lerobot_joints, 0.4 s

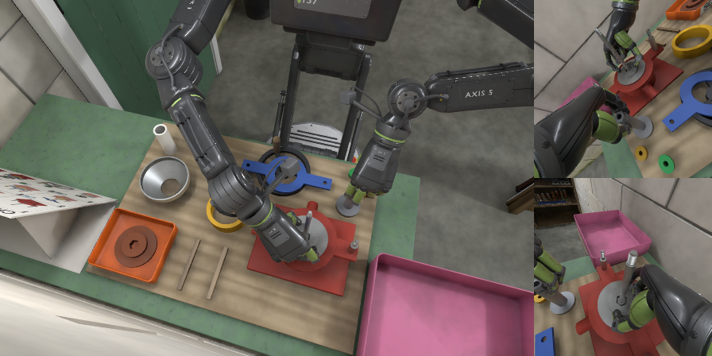R joints 71 13 -78 59 97 -54 3, 553 64 100, -39 29 -88, 72 69 -9, 32, tips 16 14 114, 15 78 116, 6 45 63, -10 43 55, -22 42 51. L joints 92 51 -112 130 38 -65 85, 423 146 112, 1 -1 -100, -98 18 -1, 15, tips 16 -32 124, 24 -63 125, 7 -62 125, -10 -43 56, -22 -42 51. Torso joints 455. Base. Camera 778 65 787, -43 -15 -89, -27 96 -3
{"right_j1.pos": 71.3, "right_j2.pos": 12.5, "right_j3.pos": -77.8, "right_j4.pos": 59.0, "right_j5.pos": 97.2, "right_j6.pos": -54.4, "right_j7.pos": 2.7, "right_grip.pos": 33, "right_thumb_x.pos": 16.0, "right_thumb_y.pos": 14.4, "right_thumb_z.pos": 114.3, "right_index_x.pos": 15.4, "right_index_y.pos": 77.9, "right_index_z.pos": 115.7, "right_middle_x.pos": 6.2, "right_middle_y.pos": 44.7, "right_middle_z.pos": 62.7, "right_ring_x.pos": -9.9, "right_ring_y.pos": 42.8, "right_ring_z.pos": 55.5, "right_little_x.pos": -21.9, "right_little_y.pos": 41.8, "right_little_z.pos": 50.7, "left_j1.pos": 91.7, "left_j2.pos": 51.1, "left_j3.pos": -111.5, "left_j4.pos": 130.2, "left_j5.pos": 38.1, "left_j6.pos": -65.1, "left_j7.pos": 84.9, "left_grip.pos": 16, "left_thumb_x.pos": 15.7, "left_thumb_y.pos": -32.2, "left_thumb_z.pos": 124.0, "left_index_x.pos": 23.8, "left_index_y.pos": -62.6, "left_index_z.pos": 125.2, "left_middle_x.pos": 6.9, "left_middle_y.pos": -62.1, "left_middle_z.pos": 125.4, "left_ring_x.pos": -9.9, "left_ring_y.pos": -43.1, "left_ring_z.pos": 56.1, "left_little_x.pos": -21.8, "left_little_y.pos": -42.1, "left_little_z.pos": 50.7, "t1.pos": 454.6, "forward.pos": 0.0, "left.pos": 0.0, "turn_left.pos": 0.0}

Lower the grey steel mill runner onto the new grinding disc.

{"right_j1.pos": 78.1, "right_j2.pos": 14.3, "right_j3.pos": -75.1, "right_j4.pos": 64.2, "right_j5.pos": 97.5, "right_j6.pos": -60.8, "right_j7.pos": 9.5, "right_grip.pos": 45, "right_thumb_x.pos": 15.1, "right_thumb_y.pos": 6.6, "right_thumb_z.pos": 123.2, "right_index_x.pos": 14.8, "right_index_y.pos": 87.7, "right_index_z.pos": 123.9, "right_middle_x.pos": 6.2, "right_middle_y.pos": 44.4, "right_middle_z.pos": 70.2, "right_ring_x.pos": -9.8, "right_ring_y.pos": 41.5, "right_ring_z.pos": 59.8, "right_little_x.pos": -22.0, "right_little_y.pos": 40.6, "right_little_z.pos": 54.9, "left_j1.pos": 91.6, "left_j2.pos": 50.9, "left_j3.pos": -111.5, "left_j4.pos": 130.1, "left_j5.pos": 38.3, "left_j6.pos": -65.1, "left_j7.pos": 84.9, "left_grip.pos": 0, "left_thumb_x.pos": 17.8, "left_thumb_y.pos": -57.3, "left_thumb_z.pos": 115.0, "left_index_x.pos": 21.8, "left_index_y.pos": -49.6, "left_index_z.pos": 121.3, "left_middle_x.pos": 6.4, "left_middle_y.pos": -53.4, "left_middle_z.pos": 122.0, "left_ring_x.pos": -10.1, "left_ring_y.pos": -42.5, "left_ring_z.pos": 56.0, "left_little_x.pos": -21.5, "left_little_y.pos": -42.1, "left_little_z.pos": 50.6, "t1.pos": 454.6, "forward.pos": -0.1, "left.pos": -0.1, "turn_left.pos": 0.0}
